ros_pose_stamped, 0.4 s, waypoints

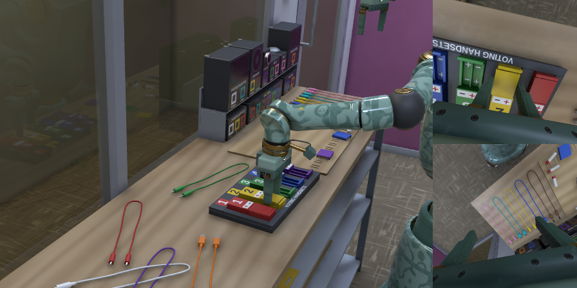R 478 -186 1110, 0 0 -100, 19 98 0, 110. L 306 679 843, 0 0 -100, -17 98 0, 41. Base. Camera -378 1810 1555, 56 -73 -40, -78 -62 4
right_pose: {position: {x: 0.4783, y: -0.1863, z: 1.1095}, orientation: {x: -0.094, y: -0.996, z: -0.002, w: 0.001}}
right_gripper: {position: 0.1100}
left_pose: {position: {x: 0.3065, y: 0.6791, z: 0.8430}, orientation: {x: 0.087, y: -0.996, z: -0.002, w: 0.001}}
left_gripper: {position: 0.0413}
base: {forward: 0.0000, left: 0.0000, turn_left: 0.000}

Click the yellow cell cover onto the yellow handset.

right_pose: {position: {x: 0.4795, y: -0.1848, z: 1.1093}, orientation: {x: -0.094, y: -0.996, z: -0.001, w: 0.002}}
left_pose: {position: {x: 0.3068, y: 0.6792, z: 0.8295}, orientation: {x: 0.087, y: -0.996, z: 0.001, w: 0.002}}
left_gripper: {position: 0.0348}
